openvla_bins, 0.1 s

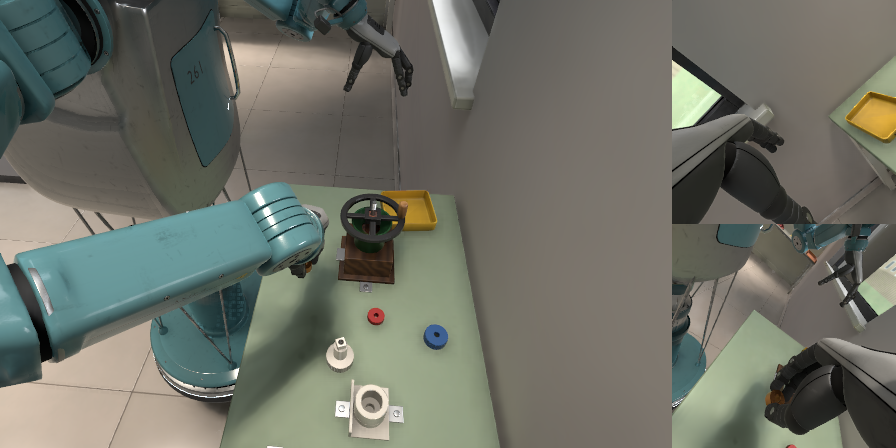R -46 57 575, -2 67 74, 29 -71 64, 13, tips 16 32 124, 24 60 125, 6 59 125. L 84 -284 803, -2 67 74, -100 -7 3, 96, tips 15 12 123, 21 -106 124, 4 -106 125. Base. Camera 1387, 2 -67 -74

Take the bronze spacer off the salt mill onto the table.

126 139 138 128 128 128 1 128 128 128 128 128 128 128 128 128 128 128 128 128 128 128 255 128 128 128 128 128 128 128 128 128 128 128 128
